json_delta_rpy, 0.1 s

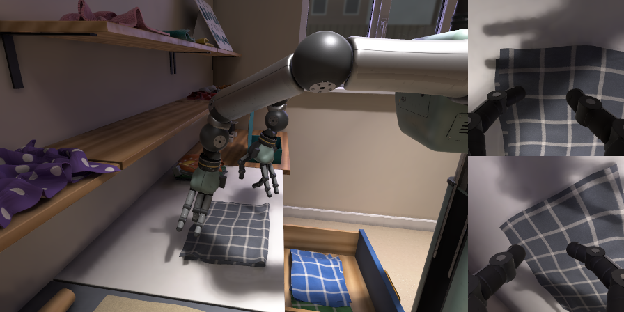R 578 -64 876, 35 1 -94, -86 39 -32, 41, tips 0 -30 145, 23 102 129, 0 28 146, -23 98 133. L 686 168 857, 18 1 -98, 0 -100 -1, 40, tips 0 30 145, 23 -101 130, 0 -28 146, -23 -100 132. Base. Camera 467 831 1268, 17 -93 -32, -98 -19 2

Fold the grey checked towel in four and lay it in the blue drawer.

{"right": {"position": {"x": -4.4, "y": 2.3, "z": -0.4}, "rotation": {"roll": 1.5, "pitch": -0.2, "yaw": -3.8}, "grip": 0.33}, "left": {"position": {"x": 0.1, "y": -2.8, "z": 0.1}}}
